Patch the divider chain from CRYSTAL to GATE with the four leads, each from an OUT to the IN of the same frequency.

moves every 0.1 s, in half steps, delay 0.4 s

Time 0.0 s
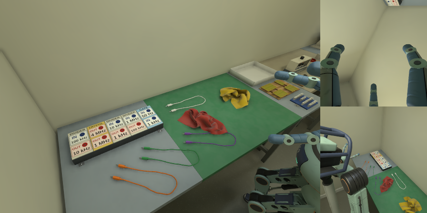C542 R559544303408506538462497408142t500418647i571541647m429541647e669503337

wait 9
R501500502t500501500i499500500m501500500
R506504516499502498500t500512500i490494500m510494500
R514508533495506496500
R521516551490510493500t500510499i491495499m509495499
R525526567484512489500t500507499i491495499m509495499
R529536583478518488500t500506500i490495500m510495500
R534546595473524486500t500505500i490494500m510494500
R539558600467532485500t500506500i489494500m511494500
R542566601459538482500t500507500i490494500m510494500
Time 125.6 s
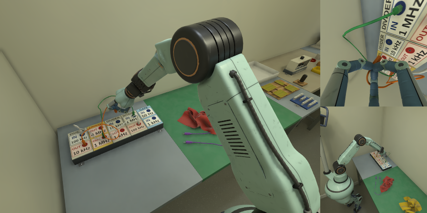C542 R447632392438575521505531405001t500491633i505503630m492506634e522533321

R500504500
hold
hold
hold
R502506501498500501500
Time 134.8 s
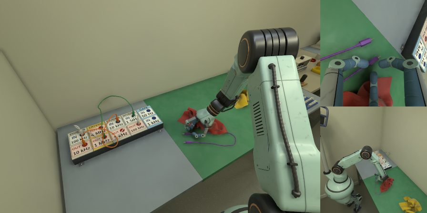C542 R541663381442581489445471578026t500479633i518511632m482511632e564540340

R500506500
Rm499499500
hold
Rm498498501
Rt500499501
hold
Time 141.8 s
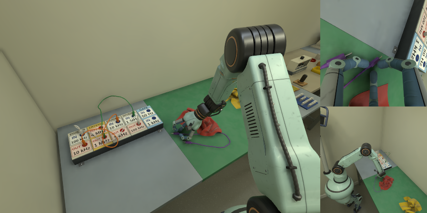C542 R526664381443582500459471586024t500479633i516510633m483510632e555538338

R510486501
hold
R502496501
hold
hold
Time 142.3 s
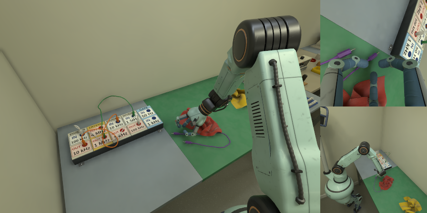C542 R530657381443582500459471586026t500478633i518510633m481511632e557533334

hold
R498500499500504500500
R498500499499508502500
R499500498499510502500
R499500498499510502500
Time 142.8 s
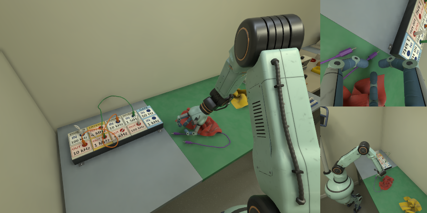C542 R531656381443582500459471586026t500478633i518510633m481511632e558533334

hold
R500500500502504501500
hold
hold
hold
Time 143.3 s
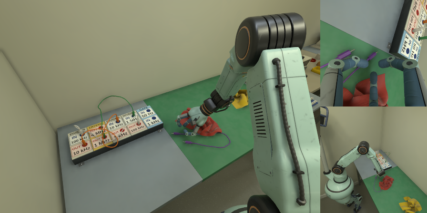C542 R531656381442581504465471589026t500478633i518510633m481511632e558532333

R489512501
R482522503
R481532503500502500500
R481536503
R487534503500502500500
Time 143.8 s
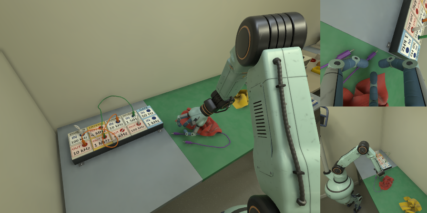C542 R531656381442581505467470590026t500478633i518510633m481511632e558532333

R494528500
R498518499
R498512499
R500508500
hold
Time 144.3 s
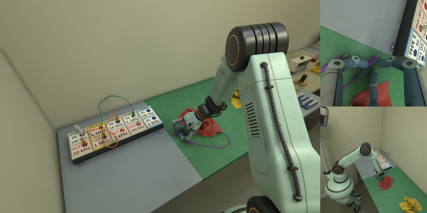C542 R526665382442581506468471590026t500478633i518510633m481511632e555537338

Rt500500501m500499501
hold
hold
Rt500505501i495497500m504496500
Rt500505500
Rt500505500m504497500
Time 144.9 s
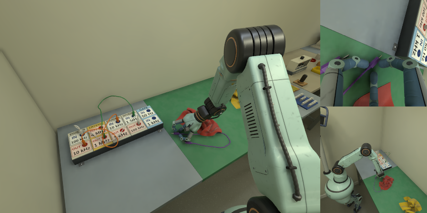C542 R526666381442581505468471590026t500479632i518510633m482512632e555539339

Rt500504500i495497500m504497500
Ri495497500m504497500
Rt500504500i495497500m504497500
Rt500499500i499500499m502498500
Rt500503497i494497495m504497496
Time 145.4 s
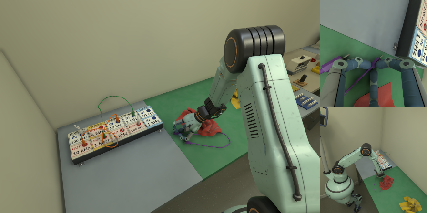C542 R526667381442581505468471590016t500484632i514508633m486509633e555539339

Ri494497496
R498506499t500503498i496498498
R498508499t500504498m505496496
hold
hold
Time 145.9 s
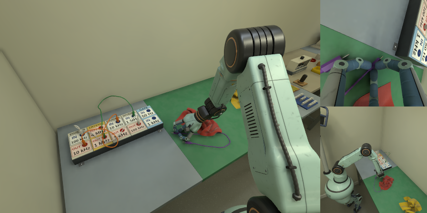C542 R526667382442581506468470590009t500486632i510506631m489507633e555539339

hold
R498504501
R498498501i499498501m505495496
R498488499
R498482499t500505497i498498500m506495495
R500478500t500505496i497498498
R500472500t500505496i495498497m506495494
R500470500t500505496i495497496m507495494
R500474500t500506496i494497496m508494494
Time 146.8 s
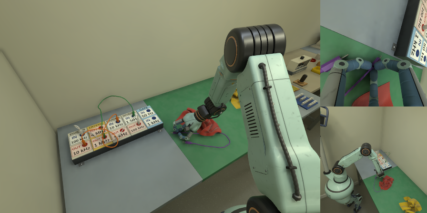C542 R526666382442581506468471590008t500486632i509505632m489507632e555538338

R500478500
R500486500
R500490500
hold
hold
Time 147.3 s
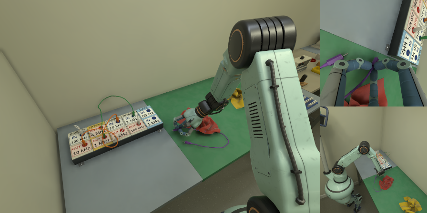C542 R526659382442581506468470590007t500487632i509505632m490506632e555534334

hold
R495484503501496490500
R488468507502492478500
R476460510504488464500t500507495i494496496m509493492
R469460514505484454500i495497497m508494492
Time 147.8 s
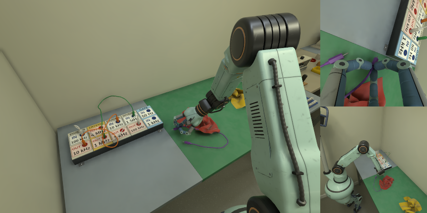C542 R526656381442581506468470590007t500487632i509505632m490506632e555532333

R461466520505482445500i494496497m509493492
R456472523506482441500t500509494i493496496m511492491
R452480524506480440500t500510493i491495494m512491489
R449486525506480440500
R441492531508482440500
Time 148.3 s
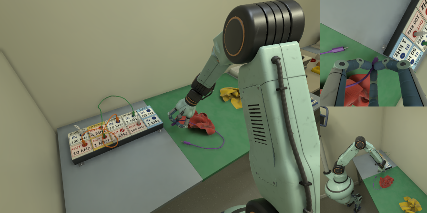C542 R521648384468595503451481585007t500487632i509505631m490506632e547525325

R436494536508482442500
R438500535506490462500
R443504532504496487500
R455504527t500508494i493496495m510493491
R467504520500500500500t500507495i496497497m508494493
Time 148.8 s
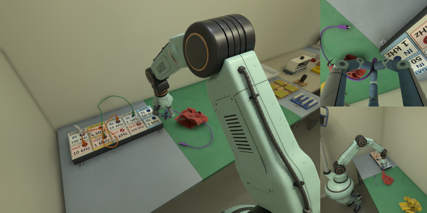C542 R508643392522597508434509574007t500487632i509504632m490506632e528531323

R477504514
R485504508
R493500504
R498500501
hold
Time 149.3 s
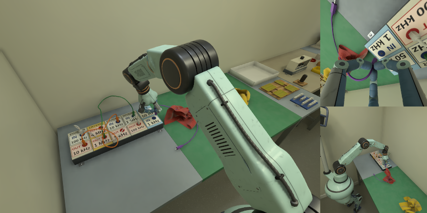C542 R496644399533594510433516572007t500487632i509504632m490506632e517545328

hold
hold
hold
hold
R499506496498500508500
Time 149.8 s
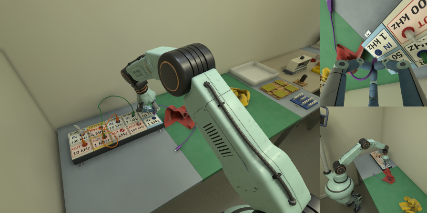C542 R494644400533594510433516572007t500487632i509504632m490506632e516547329

R498510493496500513500
R499512496497500512500
R500512500498500508500
R501512502
R503510503498500501500
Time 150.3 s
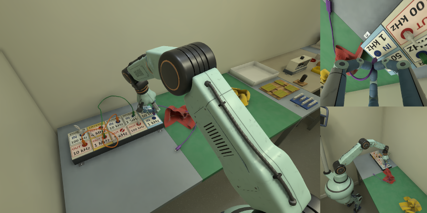C542 R494645400529595509432514572007t500487632i509504632m490506632e516546329

R503508503
R503508505
R501508504
R501508502
R500506500t500507494m509493492
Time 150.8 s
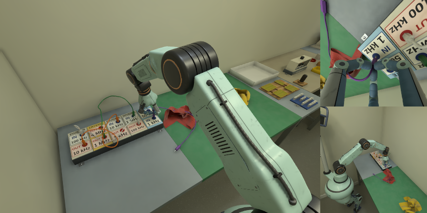C542 R494648400525597507432512572007t500487632i509504632m490506632e518546330

R499506498t500508494i494496497m510492491
Rt500509493i493495496m511492490
Ri492495495
Rt500510492
hold
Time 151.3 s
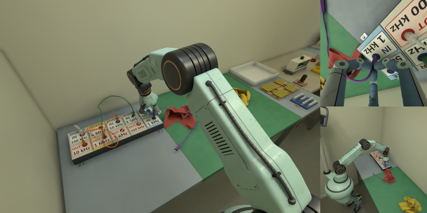C542 R494649400525597507432512572007t500487632i509505632m490506632e518548331

Rt499512491i490493493m514490487
R502508501t499515488i485490488m518488482
R502512501
R500518500t499516487m519487481
R500522500i484490488
R502528501500500500500
R502530501
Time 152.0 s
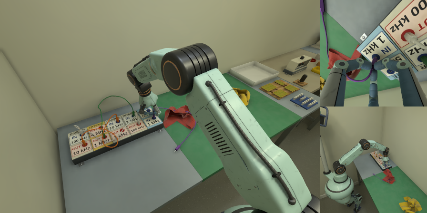C542 R494650400525597507432512572007t500487632i509504632m490506632e518548331

R502526501t500515490i481490483m519489483
R501526502
hold
hold
R501512502500500500500t500508496i489494493m511494493
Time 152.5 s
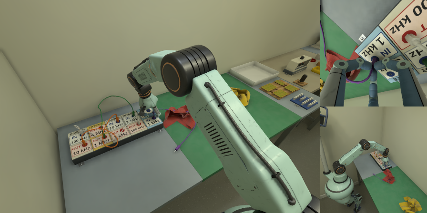C542 R494652400524597508431511572007t500487631i509504631m489505631e517549331

R501500502t500501500i499500500m501500500
R501498502t500498500i502501500m498501500
R499492502t500496500i504502500m496502500
R496472499t500492500i509506500m493504500
R491450493t500494501m494504501
R493424488499498504500i505504501
R500406479493494509500m498502501
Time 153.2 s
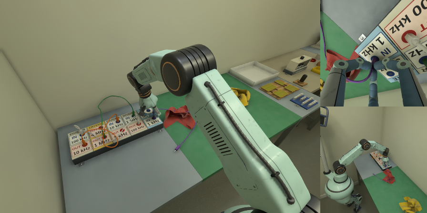C542 R494652400524597508431511572008t500486631i510504632m490505631e518548331

R530408460487484517500
R562426442480476528500
R586454430473470536500
R593484426470466541500
R594510431467464543500
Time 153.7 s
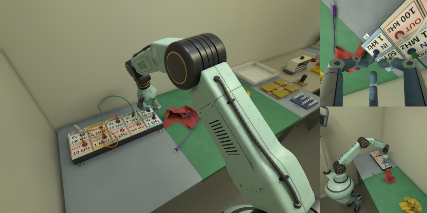C542 R493636398521598507430510570025t500479632i518510632m483510632e521539326

R589530433467464543500
R581560440467464543500
R569582446470466540500
R547590459476472533500
R525586472483480524500
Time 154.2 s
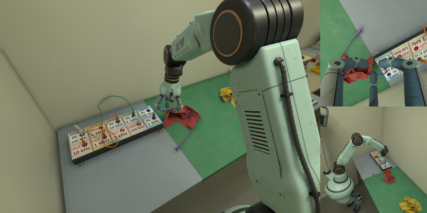C542 R511625381492599489413498549025t500479632i518510632m482510632e540521316

R509572482488488513500
R503558488494492507500
R502538494
R499522498
R499512498500500500500
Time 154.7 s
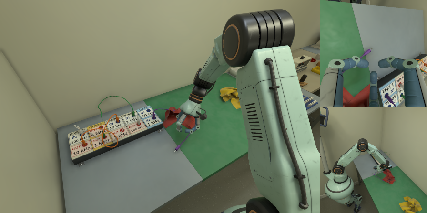C542 R527646365465583457407473523025t500479632i518510632m482510632e549532332

hold
hold
hold
R495512495500502500500
R491524489500504500500
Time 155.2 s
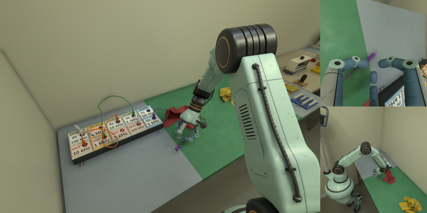C542 R528656363464581453407471521025t500479632i518510632m482510632e549538337

R489532487500504500500
R492536485500504500500
R494534490500504500500
R497526495
R499518498
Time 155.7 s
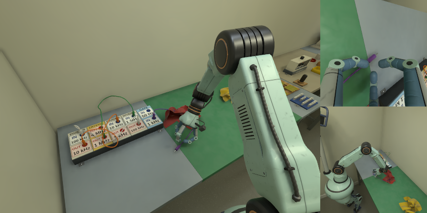C542 R526659362463581454407471523025t500479632i518510632m482510632e549539338

R498512499
R500508500
R500506500
Rt500499501m499500500
hold
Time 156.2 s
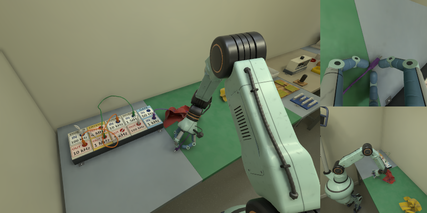C542 R525666360462581455408471525025t500479632i518510632m482510632e548543341

hold
R496502501t500505501i496498500m503497501
R494500500
R494502498i496498500m504497500
R498506499t500504500i496498500m504497500
R500508500t500504500i496498500m504497500
Rt500504500i496498500m504497500
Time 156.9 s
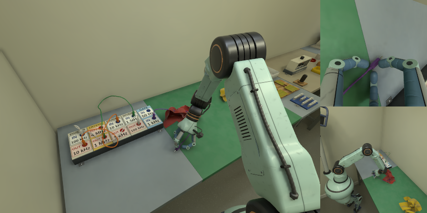C542 R525666360463581455407471525024t500480632i517510633m483510632e548544341

R498508499t500504500i496497500m504497500
Rt500501499i497498498m503497498
Rt500504497i494497496m506496495
Rt500503497i496498497m504496495
R499500498m504496495
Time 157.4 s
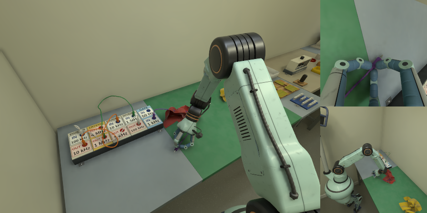C542 R524667360462581455408471525010t500488633i512507633m489507633e547544341

R499492498m505495495
R500484500t500504497m506495495
R500478500t500505496i498498499
R500476500t500506496i495497497m506496496
R500472500i494497497m507495495
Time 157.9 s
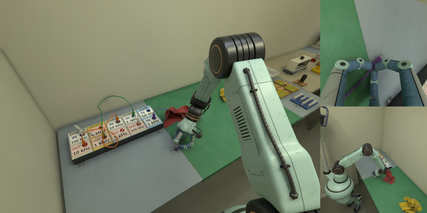C542 R524667360462581455408471525007t500488633i509505630m490507633e547544341

R500472500t500506497i495497497
R500476500m508494495
R500482500i495497497m508494494
R499488502t500506496
R499494502
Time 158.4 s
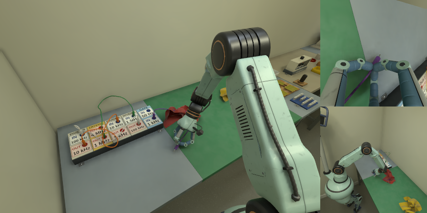C542 R524661360462581455408471525002t500490631i506503629m492506631e548540338

R500496500
hold
hold
hold
R498480501502498499500
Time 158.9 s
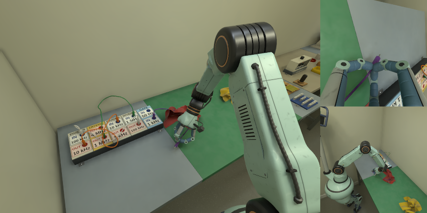C542 R524657360462581455408471525002t500490632i506503629m492506632e548537336

R491456502507498498500
R474434503517494492500
R457424507527492487500
R435420511538488484500
R421424515545484479500
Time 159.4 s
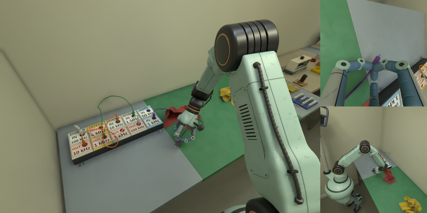C542 R524655360463581455407471524002t500490632i506503629m492506632e548536335

R414432518552482477500
R410440517554482476500t500507496i494497497m509493493
R408448516554482476500t500508495i493496496m510493492
R405456519554482478500t500509494i492496494m512492490
R400464522554482478500t500510493i491495493m513491489
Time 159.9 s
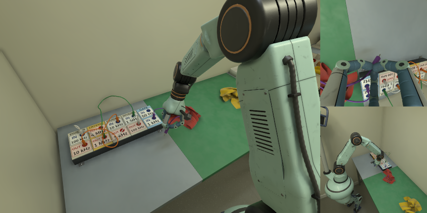C542 R509633364481596482402481505002t500490632i505503629m492506632e540519314

R396470525552482477500
R391484526547484480500
R393504526540488484500
R404534525525492490500
R423562522512496495500
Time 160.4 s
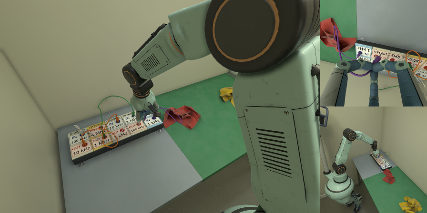C542 R483621371502595531402507484001t500490632i505503629m492506632e531514298

R450578515
R477580508
R493566502
R499552502t500509494i493496495m511492491
R502536501t500507496i495497497m509493493
